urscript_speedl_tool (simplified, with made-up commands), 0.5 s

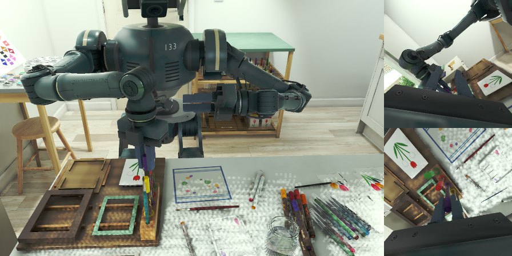R -112 419 587, 1 100 0, 92 -1 -40, 15. L -12 305 698, -100 0 -4, -2 82 57, 34. Base. Camera 601, 0 48 88, 100 0 0

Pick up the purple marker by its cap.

right: speedl(in_tool([-0.006, -0.028, -0.125, -0.61, 0.33, 0.06]), a=5)
right: rq_move(255)
left: speedl(in_tool([-0.001, 0.002, 0.000, 0.00, 0.00, 0.00]), a=5)
left: rq_move(175)
set_base([0.000, 0.000, 0.000])
